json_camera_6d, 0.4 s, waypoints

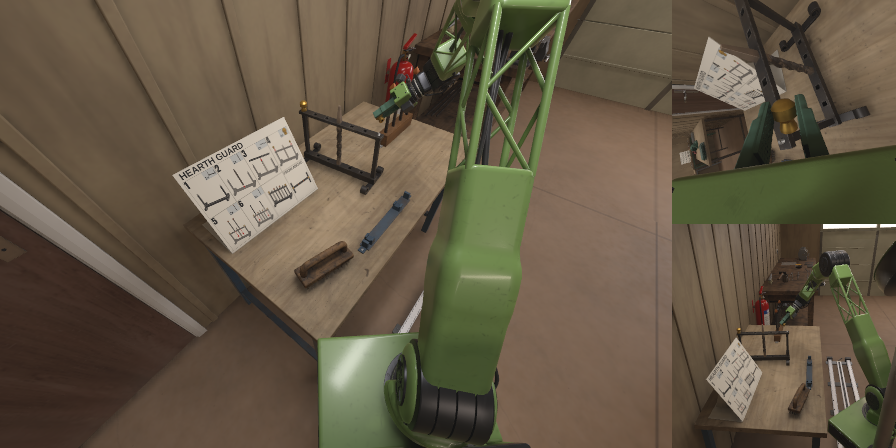R 145 -388 933, -77 38 51, 52 -8 85, 28. Base. Camera 1487, 0 -62 -78
{"arm": {"position": [0.145, -0.388, 0.933], "rotation": [-0.363, -0.923, 0.132, 0.523, -0.084, 0.848], "gripper": 0.028}, "base": [0.000, 0.000, 0.000]}

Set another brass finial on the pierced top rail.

{"arm": {"position": [0.143, -0.392, 0.839], "rotation": [-0.246, -0.888, -0.387, 0.072, -0.415, 0.907], "gripper": 0.000}, "base": [0.000, 0.000, 0.000]}
